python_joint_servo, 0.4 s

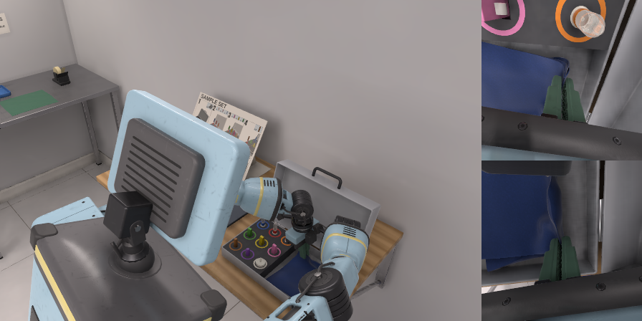R joints 112 2 -120 40 -59 67 106, 655 -68 44, 6 14 -99, 96 25 9, 3. L joints 110 1 -110 43 -73 69 129, 643 32 44, 8 -11 -99, 100 -1 9, 4. Torso joints 462. Base. Camera -94 -525 1022, 53 64 -56, 77 -64 0
right.servo_j([1.963, 0.036, -2.093, 0.691, -1.024, 1.165, 1.855])
right.gripper.move(0.003)
left.servo_j([1.918, 0.015, -1.917, 0.752, -1.274, 1.204, 2.251])
left.gripper.move(0.004)
torso.move(0.462)
base.move(0.000, 0.000, 0.000)

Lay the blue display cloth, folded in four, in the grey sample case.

right.servo_j([1.940, 0.014, -2.089, 0.633, -1.026, 1.161, 1.828])
right.gripper.move(0.000)
left.servo_j([1.903, 0.000, -1.918, 0.712, -1.280, 1.194, 2.231])
left.gripper.move(0.005)
